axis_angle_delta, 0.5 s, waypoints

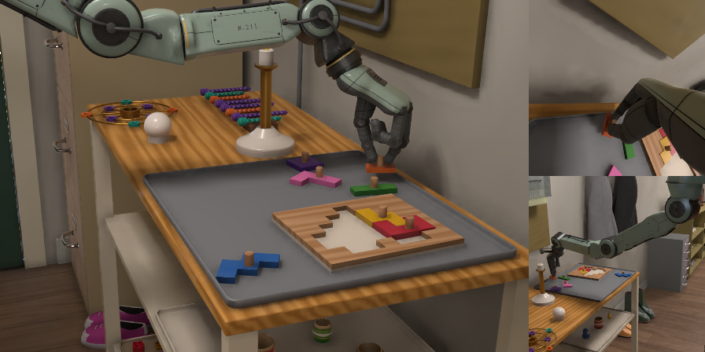R 820 -325 53, 0 0 -100, 61 -79 0, 2, tips 19 40 149, 21 69 150, 8 53 86, -13 48 77. Camera -84 -1263 478, 54 77 -34, 82 -57 1

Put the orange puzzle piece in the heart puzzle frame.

position: -4.1 -6.1 2.7; rotation: 0.01 0.03 1.00 7.3; gripper: 0.0; thumb: 0.0 0.2 -0.1; index: 0.0 -0.3 -0.1; middle: 0.0 0.0 0.0; ring: 0.0 0.0 0.0
